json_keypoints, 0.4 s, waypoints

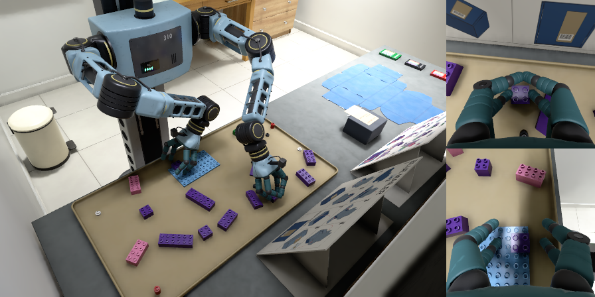R 365 -119 42, 2 -63 -78, -100 -2 0, 67, tips 19 -42 131, 19 41 131, -19 41 131, -19 -42 131. L 670 67 40, 63 6 -78, 9 -100 0, 0, tips 19 8 126, 19 -2 124, -19 -21 130, -19 20 131. Base. Camera 987 -468 805, -53 48 -70, 64 77 4
{"right": {"points": [362.7, -43.5, 134.9, 408.1, -117.9, 41.7, 321.1, -120.0, 41.7], "thumb": [18.6, -41.9, 131.3], "index": [18.6, 41.3, 131.0], "middle": [-18.6, 41.3, 130.8], "ring": [-18.6, -41.6, 131.0]}, "left": {"points": [594.7, 59.7, 133.0, 670.8, 56.9, 39.8, 669.0, 76.8, 39.8], "thumb": [18.6, 8.3, 126.1], "index": [18.6, -2.1, 123.7], "middle": [-18.6, -20.8, 130.4], "ring": [-18.6, 20.5, 130.5]}, "base": [0.0, 0.0, 0.000]}

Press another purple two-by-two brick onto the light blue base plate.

{"right": {"points": [364.5, -44.6, 159.1, 398.2, -119.3, 65.9, 334.5, -120.9, 65.9], "thumb": [18.6, -30.9, 131.3], "index": [18.6, 29.3, 131.0], "middle": [-18.6, 29.4, 130.8], "ring": [-18.6, -29.7, 131.0]}, "left": {"points": [594.2, 59.6, 136.2, 671.7, 46.0, 43.2, 667.6, 88.1, 43.2], "thumb": [18.6, 18.7, 131.0], "index": [18.6, -19.2, 130.7], "middle": [-18.6, -17.1, 131.5], "ring": [-18.6, 17.3, 131.6]}, "base": [-0.2, -0.1, 0.000]}
